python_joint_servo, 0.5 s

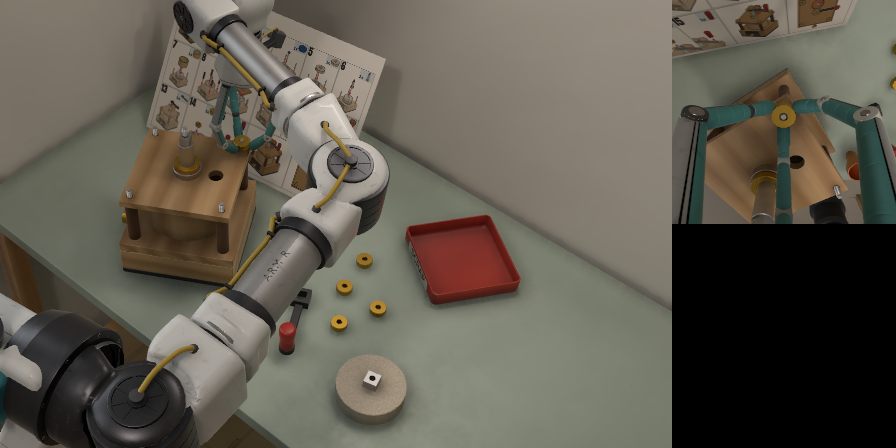R joints 102 8 -84 77 94 -98 -159, 656 78 181, 0 0 -100, -65 -76 0, 22, tips 0 -18 199, 15 8 198, -15 8 199. Torso joints 258. Camera -316 -581 1272, 61 29 -74, 50 -86 7
arm.servo_j([1.788, 0.131, -1.467, 1.349, 1.636, -1.702, -2.774])
arm.gripper.move(0.022)
arm.move_thumb(0.000, -0.018, 0.199)
arm.move_index(0.015, 0.008, 0.198)
arm.move_middle(-0.015, 0.008, 0.199)
torso.move(0.258)

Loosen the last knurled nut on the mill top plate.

arm.servo_j([1.785, 0.132, -1.462, 1.350, 1.633, -1.704, -2.851])
arm.gripper.move(0.007)
arm.move_thumb(0.000, -0.009, 0.196)
arm.move_index(0.007, 0.000, 0.194)
arm.move_middle(-0.004, 0.002, 0.194)
